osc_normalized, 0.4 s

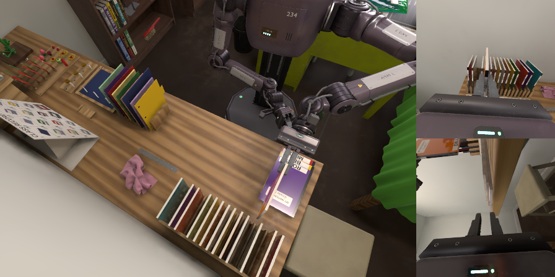R 402 199 22, 78 63 1, 0 1 -100, 20. L 669 173 285, 97 -11 -21, -11 -99 0, 6. Base. Camera 929 99 950, -37 -23 -90, -40 92 -8

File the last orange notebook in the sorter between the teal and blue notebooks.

[0.000, 0.002, 0.000, 0.000, 0.000, 0.000, 0.64, 0.289, -0.048, -0.015, 0.000, -0.004, 0.001, 1.00, 0.000, 0.000, 0.000]
